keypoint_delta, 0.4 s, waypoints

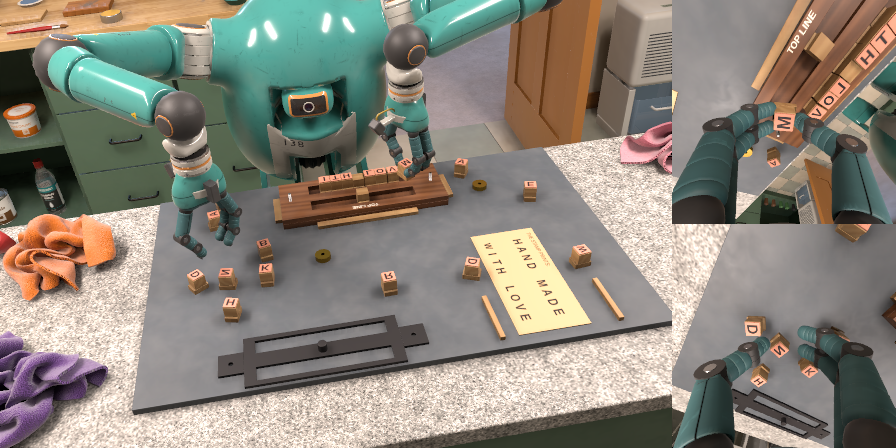R -264 659 861, 0 100 0, 68 0 73, 30, tips 0 -25 145, 12 23 147, -12 23 146. L 74 647 1044, -1 100 10, -62 -8 78, 17, tips 0 18 145, 12 -16 146, -12 -17 146. Base. Camera 1605, -5 60 80, 100 9 0

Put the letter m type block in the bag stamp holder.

R467513475492500500506500499t500500500i500500500m500499500 L450514492518499497478498511t500491497i500507498m500507498 B500500500
